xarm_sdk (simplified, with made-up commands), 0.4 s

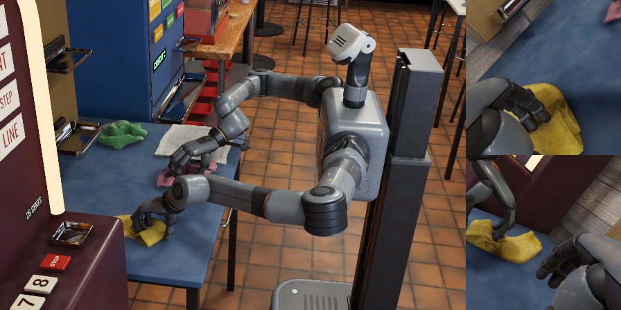R 518 73 835, 34 25 -90, 74 53 43, 48, tips 17 14 123, 26 79 125, 6 79 124, -16 80 121. L 566 279 785, 9 -4 -99, -88 47 -10, 55, tips 16 -12 124, 27 -82 125, 6 -83 125, -16 -83 121. Base. Camera 279 1497 1705, 6 -87 -48, -100 -9 3
right.set_servo_cartesian([517.8, 73.1, 835.0, 154.8, -0.4, 125.9])
right.set_gripper_position(428)
right.move_thumb(17.2, 14.3, 123.5)
right.move_index(26.5, 79.3, 124.8)
right.move_middle(5.6, 79.1, 124.0)
right.move_ring(-15.5, 79.6, 121.1)
left.set_servo_cartesian([566.4, 279.2, 785.1, -174.2, 0.4, -118.2])
left.set_gripper_position(483)
left.move_thumb(16.5, -11.5, 123.7)
left.move_index(26.8, -82.4, 124.8)
left.move_middle(5.6, -82.6, 124.5)
left.move_ring(-15.8, -82.9, 120.6)
base.move(0.0, 0.0, 0.0)

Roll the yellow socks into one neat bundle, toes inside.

right.set_servo_cartesian([517.6, 72.8, 834.8, 154.8, -0.4, 125.9])
right.set_gripper_position(431)
right.move_thumb(17.0, 14.2, 123.4)
right.move_index(26.0, 79.2, 125.4)
right.move_middle(5.6, 78.6, 123.9)
right.move_ring(-15.6, 79.6, 121.0)
left.set_servo_cartesian([566.0, 280.2, 779.4, -174.5, 0.8, -118.3])
left.set_gripper_position(482)
left.move_thumb(16.6, -11.2, 123.7)
left.move_index(26.9, -83.2, 124.4)
left.move_middle(5.6, -82.9, 124.3)
left.move_ring(-16.0, -82.7, 120.6)
